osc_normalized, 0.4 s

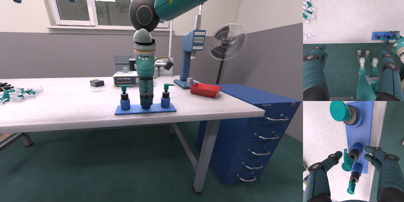R 561 -1 54, 29 1 -96, -95 -6 -29, 54, tips 0 -36 146, 12 35 147, -12 35 147. L 568 267 340, 0 0 -100, 0 -100 0, 126, tips 0 75 145, 12 -74 147, -12 -74 147. Camera 177 -4 191, 92 -4 -38, -5 -100 0

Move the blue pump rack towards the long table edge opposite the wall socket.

[-0.001, -0.010, 0.476, 0.000, 0.000, 0.000, -0.10, 0.000, 0.000, 0.000, 0.000, 0.000, 0.000, 0.000, 0.000, 0.000, 0.000, 0.000, 0.000, 0.000, 0.000, 0.000, -1.00, 0.000, 0.000, 0.000, 0.000, 0.000, 0.000, 0.000, 0.000, 0.000]
